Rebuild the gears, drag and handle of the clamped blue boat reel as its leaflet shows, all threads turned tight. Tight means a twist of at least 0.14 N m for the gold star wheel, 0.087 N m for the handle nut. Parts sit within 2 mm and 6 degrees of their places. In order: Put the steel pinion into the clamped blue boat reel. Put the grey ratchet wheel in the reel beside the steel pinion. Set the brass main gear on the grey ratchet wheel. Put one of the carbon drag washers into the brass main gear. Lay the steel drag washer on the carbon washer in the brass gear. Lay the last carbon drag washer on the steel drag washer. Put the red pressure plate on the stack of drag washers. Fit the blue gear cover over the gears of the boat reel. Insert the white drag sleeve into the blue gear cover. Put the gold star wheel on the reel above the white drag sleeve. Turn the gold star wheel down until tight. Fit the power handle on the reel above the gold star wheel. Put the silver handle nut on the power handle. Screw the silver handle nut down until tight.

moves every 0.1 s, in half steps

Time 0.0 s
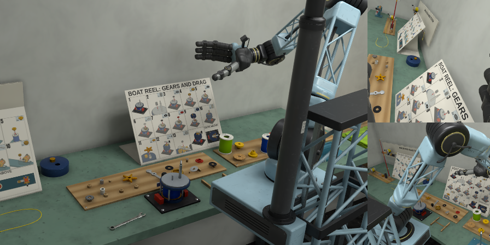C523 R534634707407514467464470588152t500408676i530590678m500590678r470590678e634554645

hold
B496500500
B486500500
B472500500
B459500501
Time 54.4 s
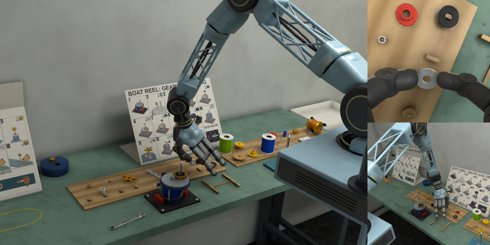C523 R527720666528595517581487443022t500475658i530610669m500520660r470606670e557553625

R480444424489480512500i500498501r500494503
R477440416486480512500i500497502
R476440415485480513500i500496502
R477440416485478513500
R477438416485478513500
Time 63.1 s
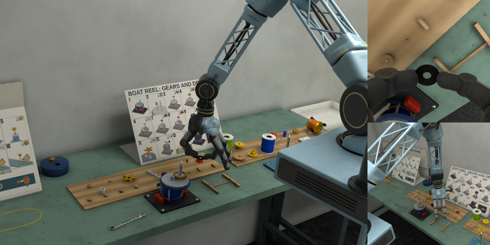C523 R532709654500600500598500480023t500474658i530601673m500520660r470601674e587539636

R456452421
R457452419
R456454421
R455456422
R459460429e477470457
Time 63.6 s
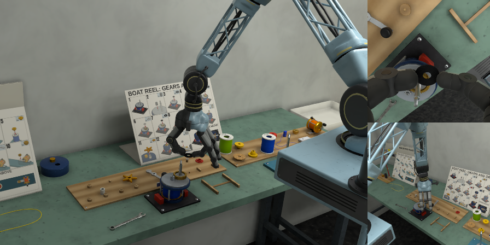C523 R519695630500600500598500480023t500474658i530600674m500520660r470600674e580528623

R467468442e480476463
R480492463
R491514483
R497518494
hold
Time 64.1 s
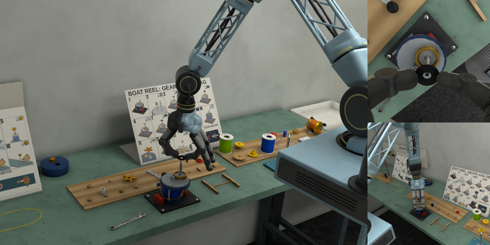C523 R514694621500600500598500480023t500474658i530600674m500520660r470600674e575526618

hold
R501498501
hold
hold
R498508496
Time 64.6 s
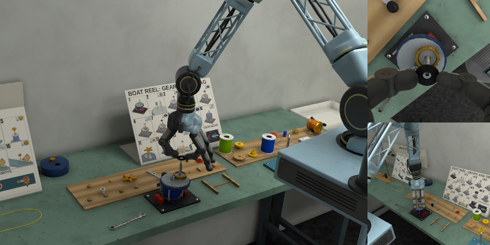C523 R514694621500600500598500480023t500474658i530600674m500520660r470600674e575526618

R498516493
R500520494
R500520497
R500522500
R500524500
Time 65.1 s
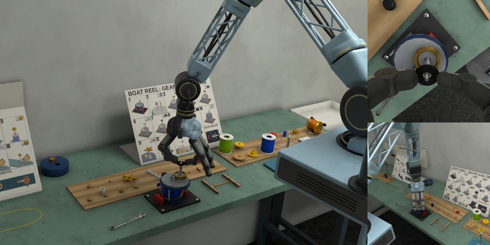C523 R513699620500600500598500480023t500474658i530600674m500520660r470600674e571530618

R500532500
R500540500
R500538500
R503530500t500502499m500496499
R501516499t500501500m500499500
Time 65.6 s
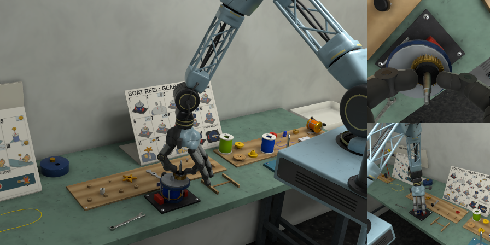C523 R513707620500600500598500480023t500474658i530600674m500520660r470600674e566536620

Rt500499500m500501500
R500504500
Rt500498500m500502500
hold
Rt500495501m500504501
Rt500495501m500505501
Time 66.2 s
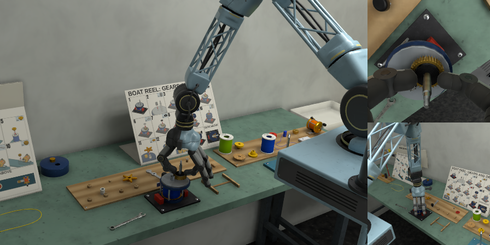C523 R513709620500600500598500481025t500473657i530600674m500521659r470600674e566536620

Rt500494501m500506501
hold
Rt500496501m500505502
hold
Rt500497501
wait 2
R503490508t500497501i500507496m500507502r500507496
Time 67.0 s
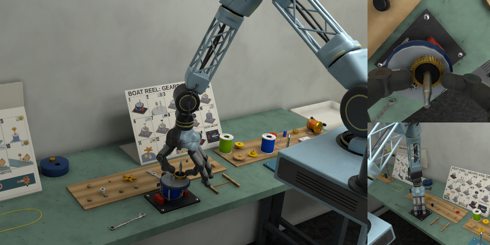C523 R513709620500600500598500481034t500468657i530600674m500525659r470600674e566536620

R508482521t500497502i500515491m500508503r500515490
R516494550t500500501i500516490m500504501r500516490e528504526
R524514580t500503500i500516489m500499499r500515489e533520544
R526526598i500511491r500511492
R531528602i500508493m500497499r500506495
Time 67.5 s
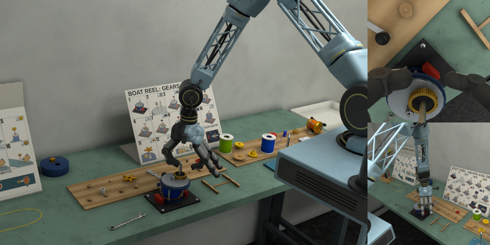C523 R517709633500600500598500480040t500467658i530619662m500531661r470619662e574539629

R531528602r500505496
R529528601i500505496r500505496
R528530599
R529530601e538544544
R529528601
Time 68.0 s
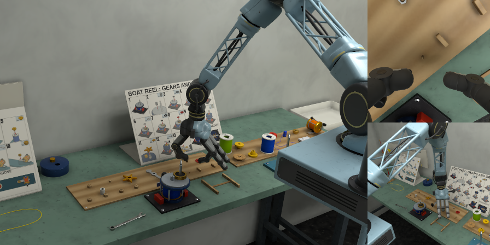C523 R526717663500600499598499481037t500469658i530624658m500528660r470624658e586552644

R529528601
R528526597
R524526585
R516526556
R508524527
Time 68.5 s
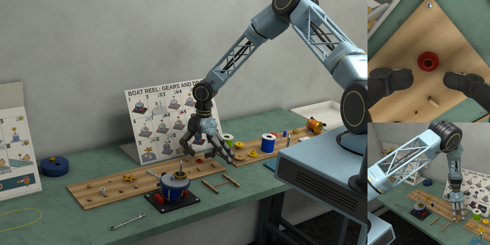C523 R532724686501600499598499480036t500469658i530625657m500528660r470625657e596565654

R502514507
R500504503
R500500500
hold
hold
hold
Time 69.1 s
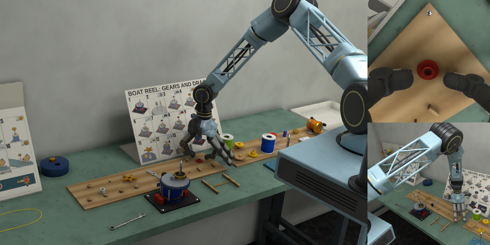C523 R533727688500600500598500480036t500469658i530625657m500528660r470625657e596567654

R500508500
R501518501
R501522499e489512500
R501518499
hold
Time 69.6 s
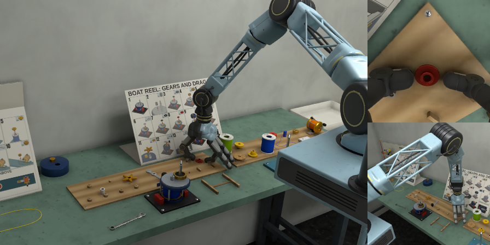C523 R533730688500600500598500480036t500469658i530625657m500528660r470625657e595569655

R500504500
Rt500501500m500499500
Rt500504500m500495500
hold
R500504500t500504500
Rm500496501
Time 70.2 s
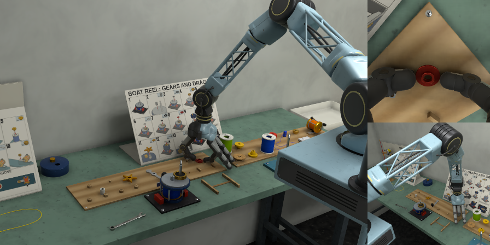C523 R533730688500600500598500480028t500472657i530625657m500524659r470625657e595569655

Rt500503501m500496501
Rm500496501
Rt500504500m500496500
Rt500500499i500499501m500498499r500499501
Rt500502499i500495504m500496498r500495504
